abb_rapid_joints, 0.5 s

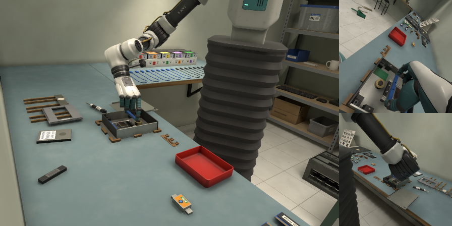R joints -8 43 99 72 -63 -54, 371 -359 852, 2 2 -100, 62 79 2, 45, tips 15 7 124, 15 89 125, 6 45 62, -10 43 56, -22 41 51. Torso joints 456. Base. Camera 1129 -11 1226, -89 -24 -40, -30 95 9
MoveAbsJ [-7.8,43.3,98.8,72.5,-63.0,-53.5], vmax, fine, tool0;
g_MoveTo 44.7;
Set_thumb [15.1,7.0,124.3];
Set_index [15.3,88.7,125.3];
Set_middle [6.1,44.7,62.4];
Set_ring [-10.1,43.3,55.5];
Set_little [-21.8,41.4,51.3];
Set_torso [456.4];
Set_base [0.0,0.0,0.0];

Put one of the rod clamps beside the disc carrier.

MoveAbsJ [-8.5,45.2,100.4,73.5,-62.5,-50.9], vmax, fine, tool0;
g_MoveTo 30.0;
Set_thumb [15.7,16.6,124.1];
Set_index [16.2,77.6,125.3];
Set_middle [6.1,44.7,62.3];
Set_ring [-10.2,43.7,55.2];
Set_little [-21.4,41.4,51.3];
Set_base [0.0,-0.1,0.0];
